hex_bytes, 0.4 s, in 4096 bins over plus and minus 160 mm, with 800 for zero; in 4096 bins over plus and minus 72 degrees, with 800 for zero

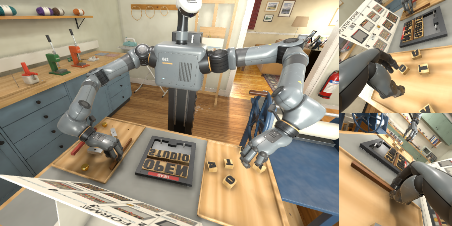R -213 512 438, 25 97 -6, 94 -26 -23, 3, tips 17 37 123, 24 57 125, 6 56 125, -13 40 63. L 305 426 358, 0 100 0, 93 0 37, 47, tips 17 -15 123, 26 -79 125, 6 -78 125, -13 -40 66. Base. Camera 538, 1 55 84, 100 -2 0

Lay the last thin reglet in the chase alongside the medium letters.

8388DE6328507EA865FFF8008008008008008008008008007FF8077D580080080080080080082A800800800800800800800800800800800800800800800
